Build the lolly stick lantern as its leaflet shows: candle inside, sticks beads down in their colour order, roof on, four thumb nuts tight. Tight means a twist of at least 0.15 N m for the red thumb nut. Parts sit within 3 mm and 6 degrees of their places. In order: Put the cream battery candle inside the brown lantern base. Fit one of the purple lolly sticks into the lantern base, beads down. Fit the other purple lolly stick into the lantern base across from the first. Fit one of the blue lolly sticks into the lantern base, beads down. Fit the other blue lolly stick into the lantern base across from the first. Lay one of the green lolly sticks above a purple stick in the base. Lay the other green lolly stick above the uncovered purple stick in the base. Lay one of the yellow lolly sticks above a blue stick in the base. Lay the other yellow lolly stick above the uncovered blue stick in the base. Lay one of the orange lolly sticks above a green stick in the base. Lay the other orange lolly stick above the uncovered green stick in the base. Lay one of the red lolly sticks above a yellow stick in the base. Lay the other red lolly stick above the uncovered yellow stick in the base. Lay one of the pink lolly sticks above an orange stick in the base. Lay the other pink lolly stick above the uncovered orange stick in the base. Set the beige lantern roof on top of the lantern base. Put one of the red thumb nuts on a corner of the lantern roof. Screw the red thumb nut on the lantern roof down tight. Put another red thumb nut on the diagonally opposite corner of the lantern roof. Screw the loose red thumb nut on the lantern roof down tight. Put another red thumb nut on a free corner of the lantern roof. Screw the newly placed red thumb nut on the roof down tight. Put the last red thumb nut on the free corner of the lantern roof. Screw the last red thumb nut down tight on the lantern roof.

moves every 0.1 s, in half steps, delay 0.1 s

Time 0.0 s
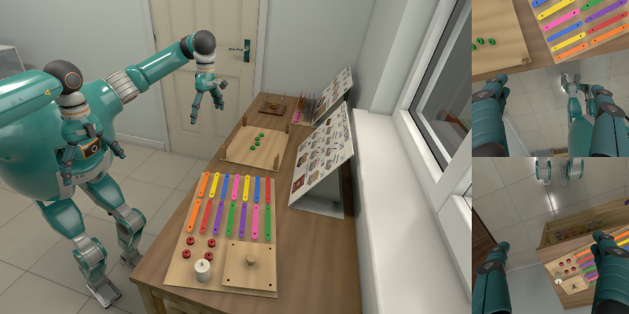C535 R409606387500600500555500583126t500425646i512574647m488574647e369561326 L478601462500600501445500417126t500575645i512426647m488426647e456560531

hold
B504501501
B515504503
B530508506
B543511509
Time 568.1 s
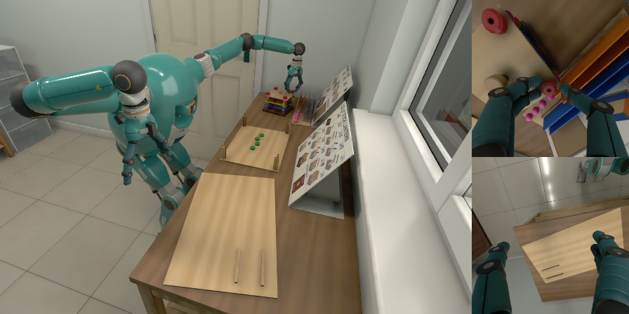C535 R444606390500600500544500590126t500425646i512574647m488574647e374569404 L591638629500600500590500543028t500523645i512478646m488479646e517573633

L498500500500382500500
L498498498500382500500
L498500502500382502500
L498500500498382502500
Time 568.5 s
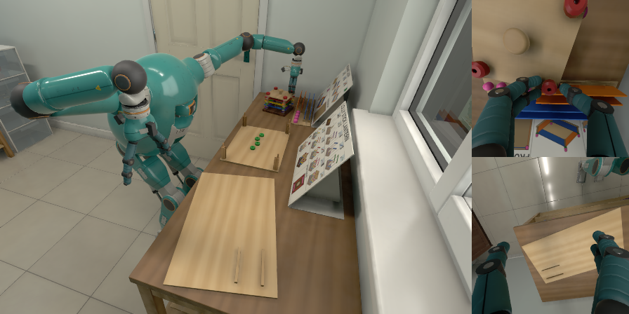C535 R444606390500600500544500590126t500425646i512574647m488574647e374569404 L591638628500600501522499597028t500523645i512478646m488479646e516572633

L498500498498382500500
L498500498500382500500t500497500i500503500m500503500
L498498500500384502500t500496500i500504500e501492496
L500498500500392502500t500496500m500504500
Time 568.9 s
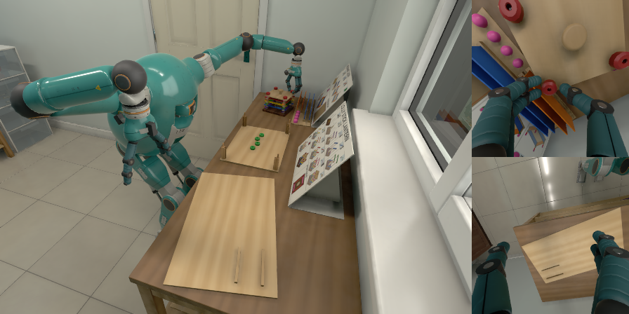C535 R444606390500600500544500590126t500425646i512574647m488574647e374569404 L590638628500600500438500578027t500523645i512479646m488479646e516572634

L502500498500432500500t500496500i500504500m500504500
L500502500500484500500t500499500i500501500m500500501
L500500500500542500500t500492497i500506498m500505498
L500502502500588498500t500485494i500511496m500510496
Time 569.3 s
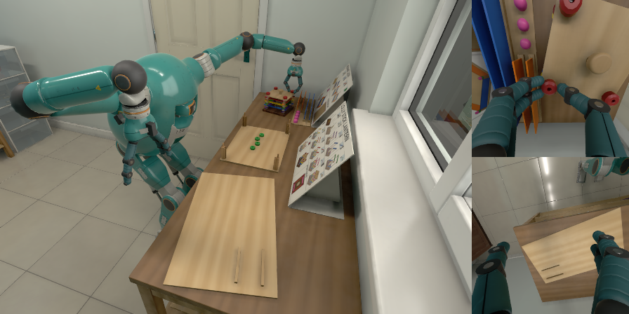C535 R444606390500600500544500590126t500425646i512574647m488574647e374569404 L590638628500600500408500539019t500519645i512482646m488483646e516571633

L500502502500608498500t500483493i500513495m500512495
L502500502500610500500m500511496
L502500500500610500500t500487495
L502500500500612500500t500488495i500510497m500510497
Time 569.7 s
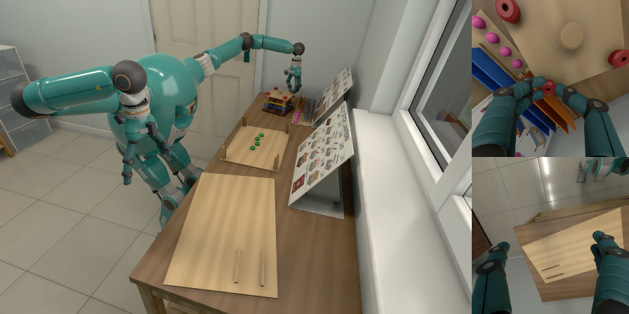C535 R444606390500600500544500590126t500425646i512574647m488574647e374569404 L590638628500600500458500591013t500515644i512485645m488484645e516572634

L502500500500612498500t500489495i500509497
L502500500500610498500t500489496m500509497e500496498
L500500500502610500500t500490496
L500500498502612500500i500508497
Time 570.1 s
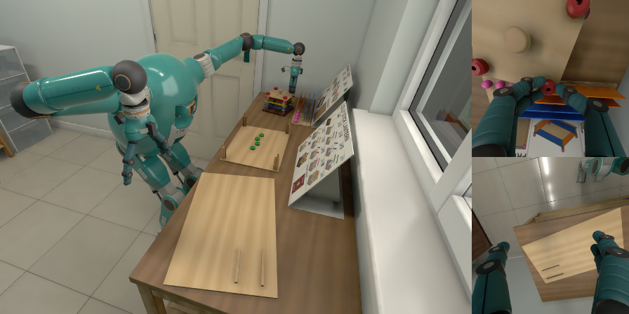C535 R444606390500600500544500590126t500425646i512574647m488574647e374569404 L591638629500600500540500592014t500515644i512485646m488484646e517572633

L500500500500612500500i500507498m500508498
L500500500500610498500t500491497m500507498
L500500500500610498500
L500500500500612500500i500506498
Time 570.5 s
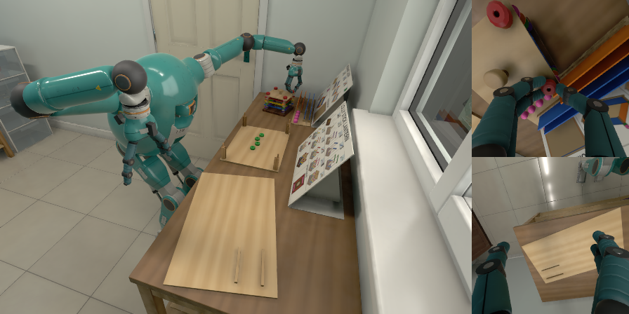C535 R444606390500600500544500590126t500425646i512574647m488574647e374569404 L591638628500600500595500531014t500516644i512485646m488484646e517573633

L500502500502610500500t500491497m500506498e501496496
L500502500500610498500t500492497i500505498m500505498
L500500500500612498500t500493497
L500502500500612500500
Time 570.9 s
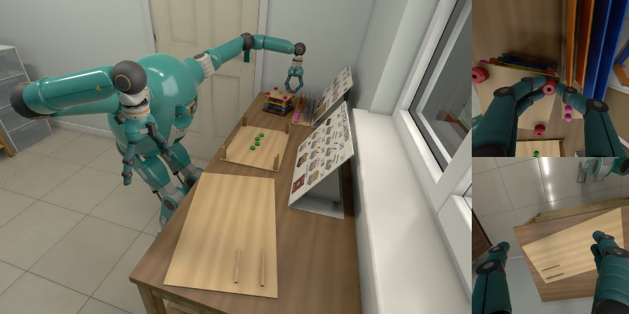C535 R444606390500600500544500590126t500425646i512574647m488574647e374569404 L591638628500600500587500450014t500516645i512485646m488484646e517572633

L498502500500610500500i500504499
L498500500500610498500t500492497
L498500500500612498500t500491497i500505499
L498502500502612500500i500506498
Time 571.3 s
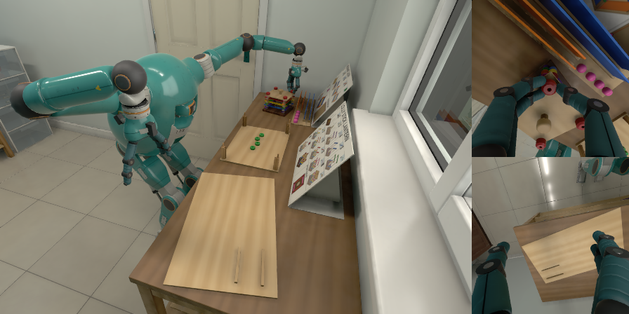C535 R444606390500600500544500590126t500425646i512574647m488574647e374569404 L591638627500600500521500402014t500517645i512485646m488485646e517573633

L500502502500612500500e500498498
L500502502500610500500
L500502502500610498500
L498502502500610498500
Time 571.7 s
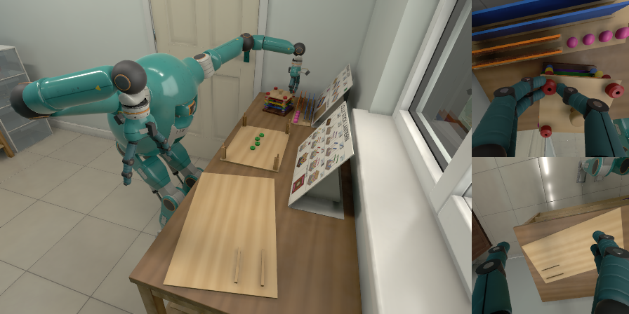C535 R444606390500600500544500590126t500425646i512574647m488574647e374569404 L591638627500600500440500420014t500516645i512485646m488485645e517573633

L500502502500612500500
L500502502500604500500t500494498i500504499m500504499
L500500502500564500500t500498500i500501500m500501500
L500500500500522500500t500501500i500499500m500499500
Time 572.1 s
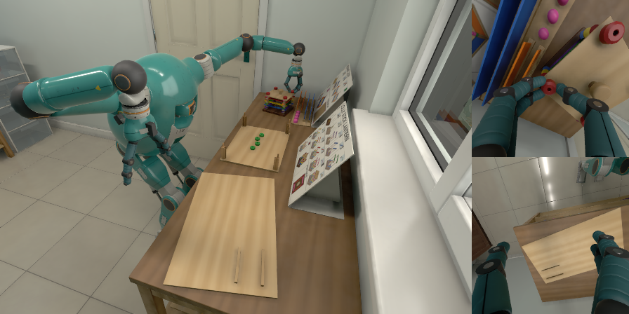C535 R444606390500600500544500590126t500425646i512574647m488574647e374569404 L590638628500600500401500489014t500516645i512485646m488484646e516574634

Lt500502500i500498500m500498500
L500500500t500503500i500497500m500497500
Lt500503500i500497500m500497500
hold
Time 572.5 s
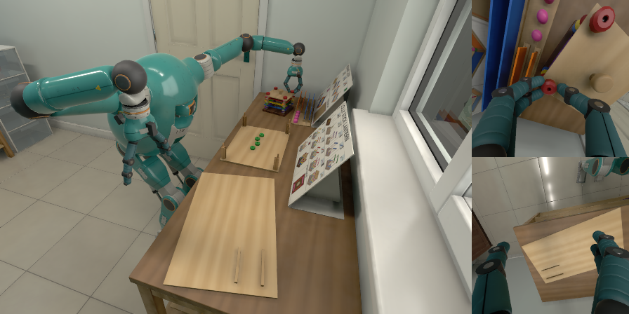C535 R444606390500600500544500590126t500425646i512574647m488574647e374569404 L590638628500600500400500499020t500519645i512482646m488482646e516574634

Lt500502500i500498500
Lt500502500i500498500m500499500
Lt500502500i500498500m500498500
Li500498500
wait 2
L502500498500454500500e501494496
L502500498500406500500
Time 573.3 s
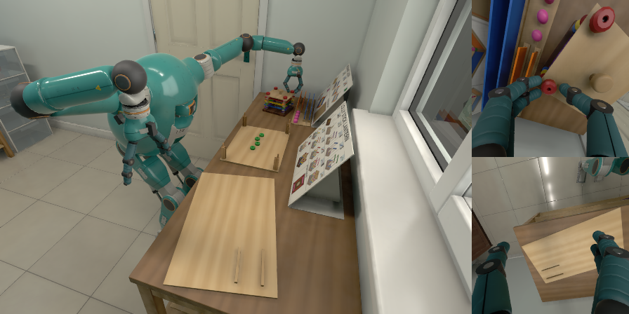C535 R444606390500600500544500590126t500425646i512574647m488574647e374569404 L590638628500600500400500499027t500522645i512479646m488479646e516574634

L502500498500390500500
L500502500500390500500
L502500498500390500500
L502500500500390502500
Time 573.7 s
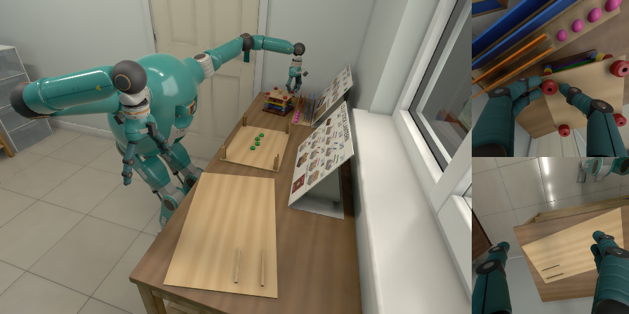C535 R444606390500600500544500590126t500425646i512574647m488574647e374569404 L591638628500600500422500437027t500523645i512478646m488478646e516573634

L502500500498390502500e503494494
L502500500500390500500
L502498500500390500500
L500500500500390500500
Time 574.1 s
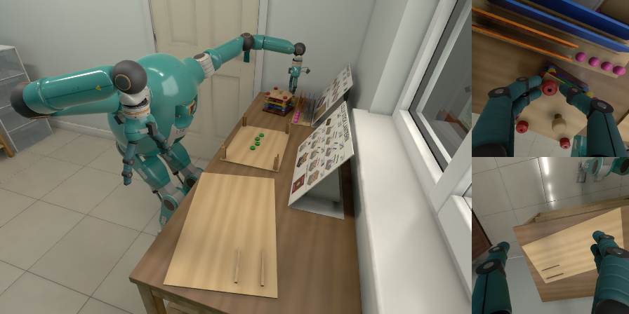C535 R444606390500600500544500590126t500425646i512574647m488574647e374569404 L591638628500600500505500400027t500523645i512478646m488478646e517572633

L500500500500388500500
L500502502500388500500
L502500502500390502500
L502500502498390502500
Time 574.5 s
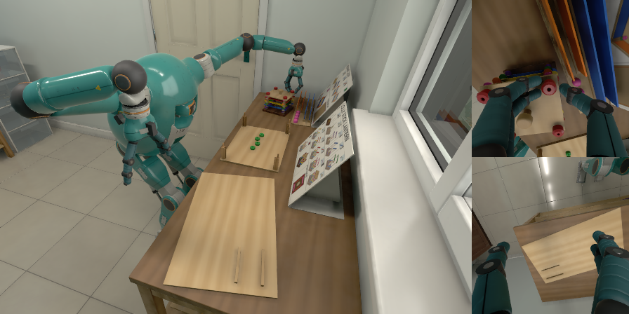C535 R444606390500600500544500590126t500425646i512574647m488574647e374569404 L591638628500600500571500430027t500523645i512478646m488478646e517573633

L500500502500390500500e500494498
L497500504500390500500
L500498500498390500500
L500502502500388500500
